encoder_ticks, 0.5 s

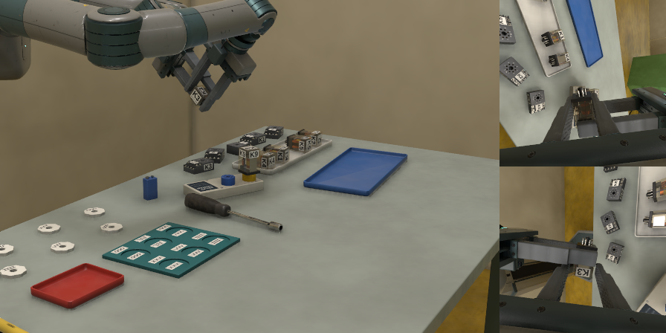R joints 80 55 -77 93 124 -96 1, 524 -272 979, -41 49 -77, 49 -59 -64, 50. L joints 77 3 -85 111 36 -71 152, 550 -256 975, 49 -59 -65, 42 -49 76, 34. Torso joints 680. Camera 343 -2063 1340, 16 95 -28, 99 -16 1
2954,2673,1177,3106,3460,956,2061,50,2925,2077,1076,3314,2463,1236,3776,34,680

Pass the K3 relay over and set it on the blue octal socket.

2978,2668,1188,3062,3471,913,2047,50,2925,2083,1078,3322,2464,1235,3776,24,680
